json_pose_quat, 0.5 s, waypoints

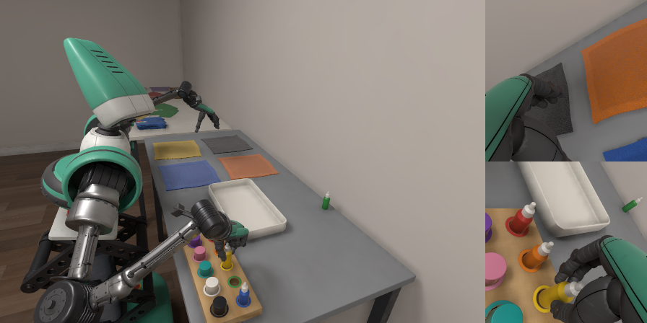R 374 -395 895, 3 -1 -100, 74 67 2, 17, tips 15 30 124, 24 62 125, 6 63 125, -10 43 56, -22 42 51. L 498 325 1013, 1 -1 -100, -97 -26 0, 96, tips 15 12 123, 21 -106 124, 4 -106 125, -13 -107 122, -28 -104 102. Base. Camera 190 -933 1446, 34 84 -43, 93 -35 5
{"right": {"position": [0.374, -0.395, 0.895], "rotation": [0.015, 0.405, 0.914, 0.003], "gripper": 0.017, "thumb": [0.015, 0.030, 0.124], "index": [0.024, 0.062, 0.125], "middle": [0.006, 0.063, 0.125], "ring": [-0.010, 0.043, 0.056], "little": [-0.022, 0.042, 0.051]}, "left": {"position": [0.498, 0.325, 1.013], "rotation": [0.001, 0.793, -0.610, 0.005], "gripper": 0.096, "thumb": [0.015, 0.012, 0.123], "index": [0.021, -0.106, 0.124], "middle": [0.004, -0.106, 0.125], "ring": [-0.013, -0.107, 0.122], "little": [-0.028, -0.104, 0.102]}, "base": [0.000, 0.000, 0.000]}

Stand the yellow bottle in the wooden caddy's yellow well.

{"right": {"position": [0.375, -0.395, 0.887], "rotation": [0.017, 0.405, 0.914, 0.003], "gripper": 0.002, "thumb": [0.015, 0.044, 0.120], "index": [0.023, 0.056, 0.123], "middle": [0.006, 0.054, 0.121], "ring": [-0.011, 0.042, 0.056], "little": [-0.021, 0.041, 0.052]}}
